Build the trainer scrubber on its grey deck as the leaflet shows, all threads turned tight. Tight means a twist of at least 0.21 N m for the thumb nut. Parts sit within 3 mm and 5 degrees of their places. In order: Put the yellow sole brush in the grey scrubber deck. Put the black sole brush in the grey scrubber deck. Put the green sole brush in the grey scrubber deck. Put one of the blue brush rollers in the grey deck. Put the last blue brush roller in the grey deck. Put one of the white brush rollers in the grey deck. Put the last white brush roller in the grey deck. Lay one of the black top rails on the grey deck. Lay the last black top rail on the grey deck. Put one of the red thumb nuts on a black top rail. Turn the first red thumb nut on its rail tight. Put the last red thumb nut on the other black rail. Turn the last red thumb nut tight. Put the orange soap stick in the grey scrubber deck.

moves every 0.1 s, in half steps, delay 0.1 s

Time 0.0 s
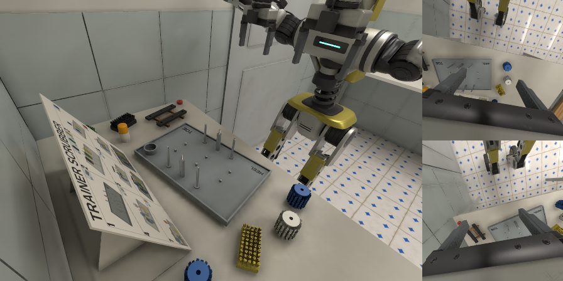C538 R542551450500600500560500420110e519509518 L567542377500600500561500421110e635490353

hold
R500506500 L500506500
R500518500e500518500 L500518500e500518500
R500534500e500536500 L500534500e500536500
R500546500e500544500 L500546500e500544500
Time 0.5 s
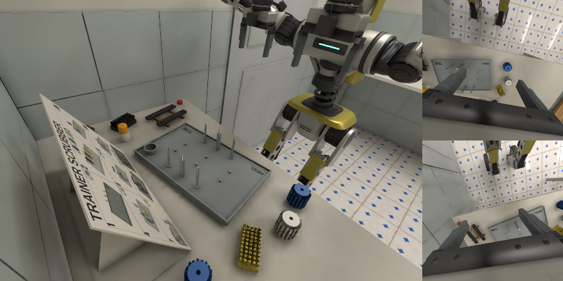C538 R542554450500600500560500420110e519511518 L568545377500600500561500421110e635492353

R500552500e498546499 L500550500e499544497
R500544500e500542500 L500546500e499542497
R500538500e500540500 L500540500e500540500
R500534500e502538501 L500534500e501538503
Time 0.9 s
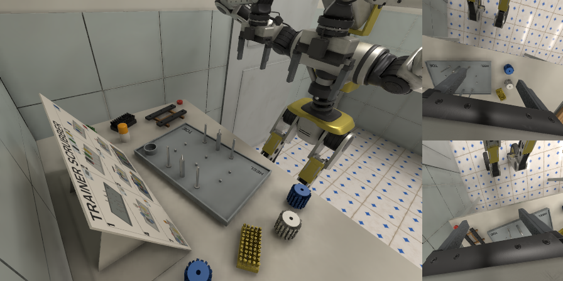C538 R542564450500600500560500420110e519520518 L567556377500600500561500421110e635502352

R500522500e503528499 L500520500e500530504
hold
hold
R500500500
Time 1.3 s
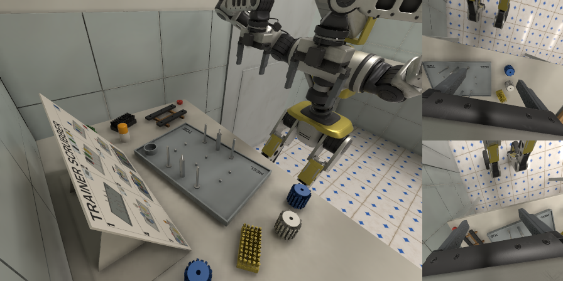C538 R542568450500600500560500420110e519526518 L567559377500600500561500421110e635508353

hold
hold
L501502498
L499510493500496500500
L499524482502492501500e500524480
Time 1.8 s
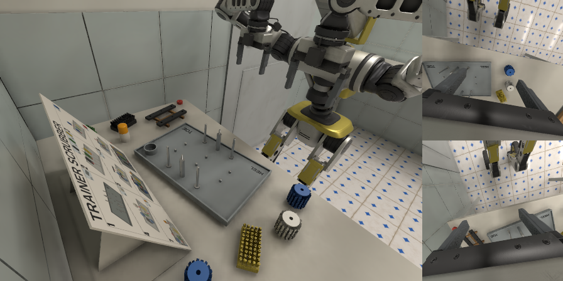C538 R542568450500600500560500420110e519526518 L567559377500600500561500421110e636508353

L502538470504486500500e502542464
L503554458504480500500e505556457
L507568449502474501500e511568453
L512578442502468501500e520578452
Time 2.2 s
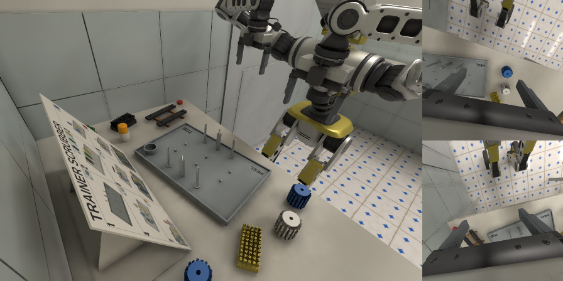C538 R542568450500600500560500420110e519526518 L568569369500600502571502429110e636516346

L517584440502464501500e528582455
L523588440502462501500e533582462
L531586443500462500500e537580470
L535580448496464498500e540572478
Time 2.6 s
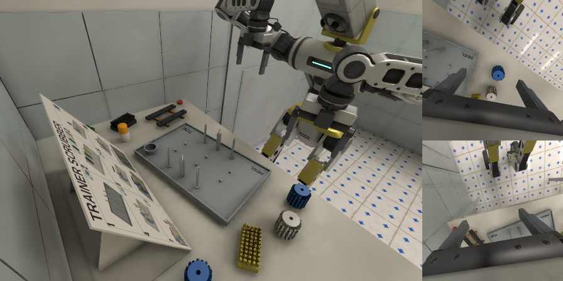C538 R542568450500600500560500420110e519526518 L572588356498600504587503452110e642534336

L536570452496468498500e539558486
L532556461496474498500e532546492
L526540474497480497500e524534495
L517524486496488498500
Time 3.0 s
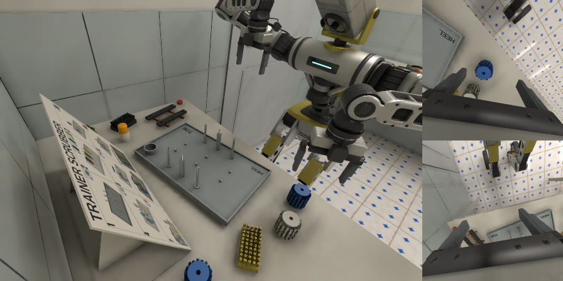C538 R542568450500600500560500420110e519526518 L580602346499600501596501473110e650547333

L507510494498496499500
hold
hold
hold
B506500500
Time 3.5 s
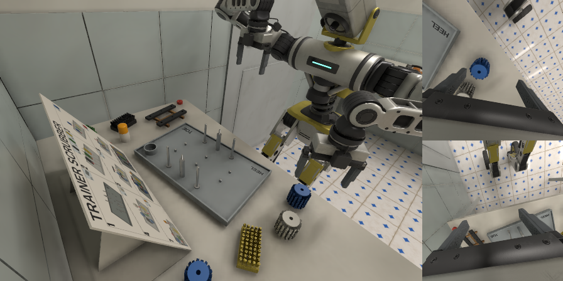C538 R542568450500600500560500420110e519526518 L581605345500600500597500476110e652550333

B517500500
B531500500
B542500500
B551500500
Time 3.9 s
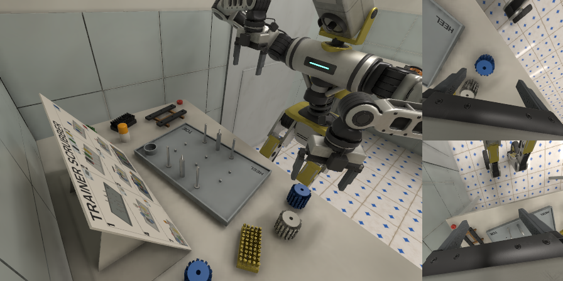C538 R537568446500600500560500420110e514526513 L576604341500600500597500476110e647550328

B557500500
B561500501
B561500501
B558500500
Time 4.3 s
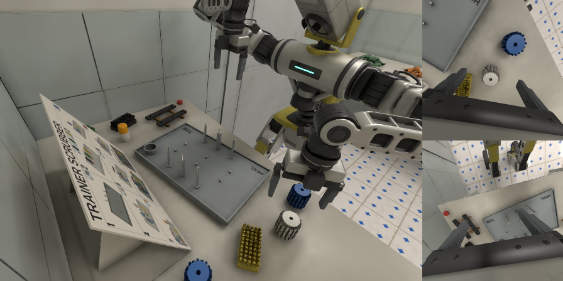C538 R517568431500600500561500420110e494526498 L556604326500600500597500476110e627550313

B552500500
B544500500
B534500500
B522500500
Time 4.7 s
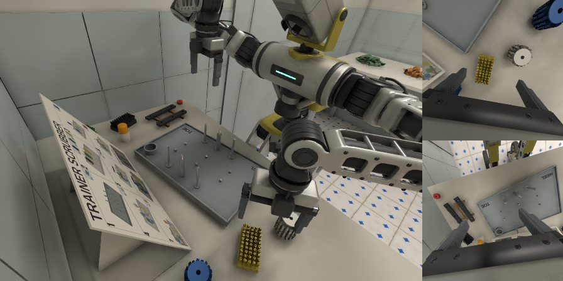C538 R498568416500600500561500420110e475526484 L537605311500600500597500476110e608550299

B509500500
hold
hold
hold
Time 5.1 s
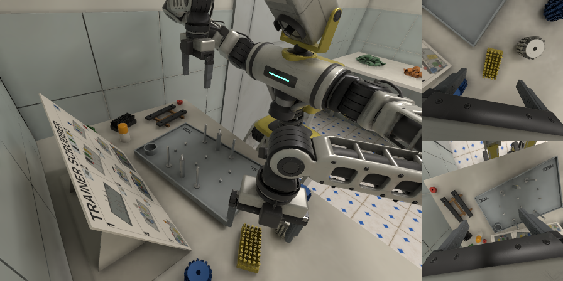C538 R493568413500600500561500420110e470526480 L533604308500600500597500476110e604550295

hold
hold
hold
R473512506 L499528502500500500460
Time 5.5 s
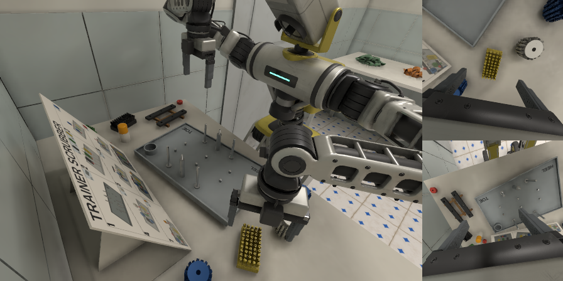C538 R493568413500600500561500420110e471526481 L533604308500600500597500476110e604550296

R445526511500502500500 L498554504500500500460
R419540518500504500500 L498560506500500500461
R399548522500504500500 L498550506
R390554525500506500500 L498528504
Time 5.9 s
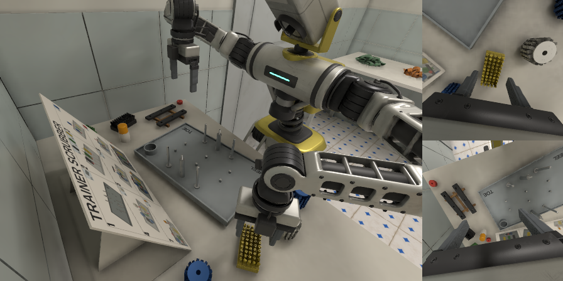C538 R480575416500600500559500419110e470532485 L533615309500600500597500476062e603553295

R385556525e502534525 L500508500
R388552522501504503500
R397548522501504503500
R419538518499504502500
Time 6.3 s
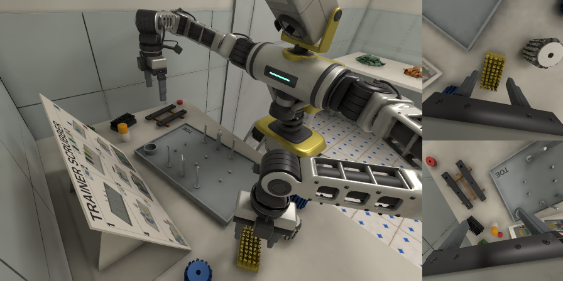C538 R455587421501600500556500417110e470541491 L533617309500600500597500476062e603554295

R443526513
R472512505
R491504501
hold
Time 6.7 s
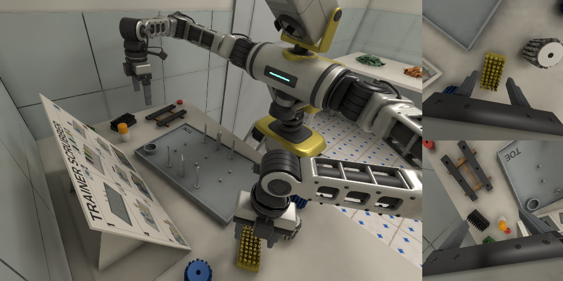C538 R445592423500600500555500417110e469544491 L532617309500600500597500476062e603554295

hold
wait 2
R503498499
hold
hold
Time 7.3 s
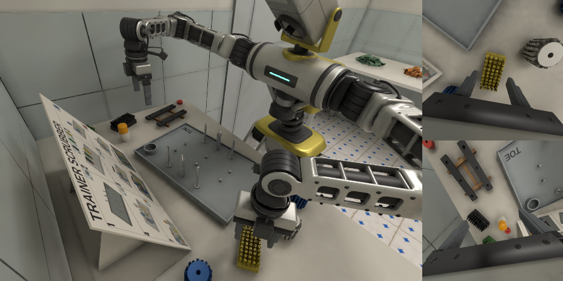C538 R445591423500600500555500417110e469544491 L533617309500600500597500476062e603554295

hold
L500522500
L498546499
L498550499
L498542499
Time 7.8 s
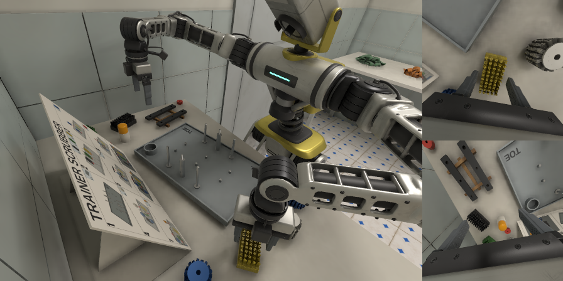C538 R445591423500600500555500417110e469544491 L532622309500600500597500476062e602556295

L498526499
L498508499500500500460
L500500500500500500460
L500500500500500500460
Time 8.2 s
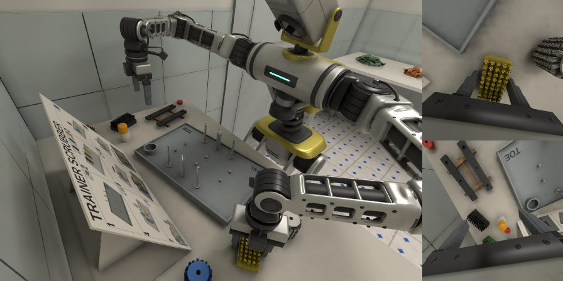C538 R445591423500600500555500417110e469544491 L532628309500600500597500476047e601559295

L500500500500500500490
L500494500500500500490
L500474504500500500490
L498454514500502500500
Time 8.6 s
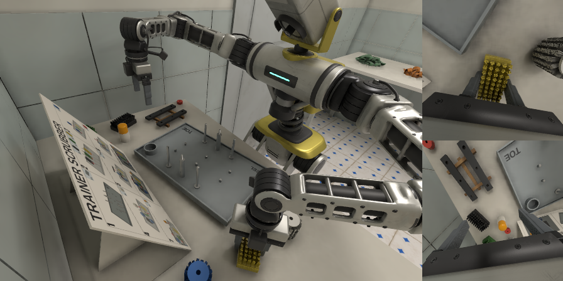C538 R445591423500600500555500417110e469544491 L532627309500600500597500476047e601559295

L496452550500506500500e487478501
L495464589500510500500e469480502
L494478611500512500500e453488504
L493490619500514500500e441494505
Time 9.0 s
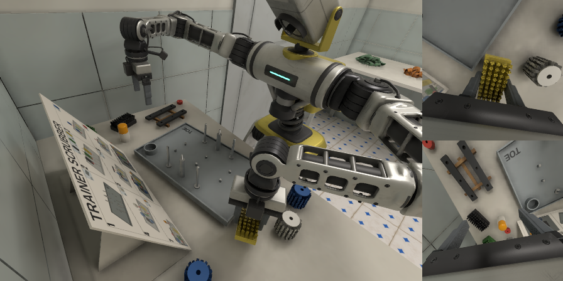C538 R445591423500600500555500416110e469543491 L531618323500600500596500471047e598554295

L489492619502514501500e422492515
L482494618503514499500
L470492616500516500500
L459492613500516500500
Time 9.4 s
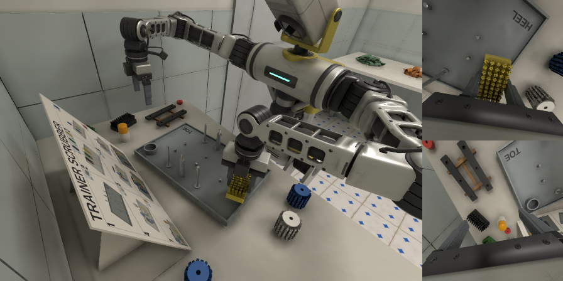C538 R445591423500600500555500417110e469544491 L528616349500600500592500461047e582553298

L442492606502516501500
L431492597502516501500
L419492587502516501500
L408492578502516501500
